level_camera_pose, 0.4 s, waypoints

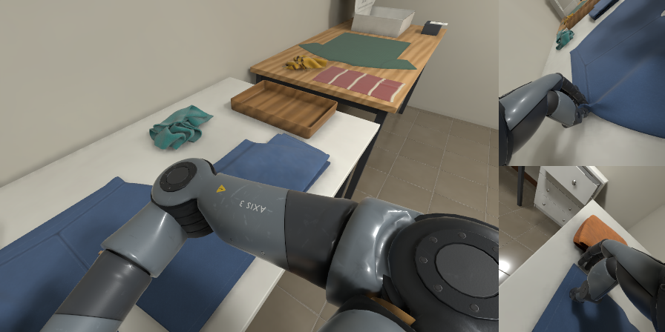R -343 502 -139, 1 100 1, -61 1 -79, 50, tips 16 13 124, 27 80 125, 6 80 125, -16 80 121. L -581 501 221, 3 100 5, -46 6 -89, 0, tips 17 -42 121, 25 -58 124, 6 -58 124, -13 -54 121. Base. Head -35 42. Camera 1319, 0 67 74, 100 0 0
R414626215501600501439501421050t500500500i500500500m500500500r500500500 L355625305503600505454506411000t500500500i500500500m500500500r500500500 B500500500 E500500

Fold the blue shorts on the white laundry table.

R414626216500600500439500421041t500503500i500496500m500497500r500496500 L355626305503600505454506411000t504474487i498519492m500507496 E501500
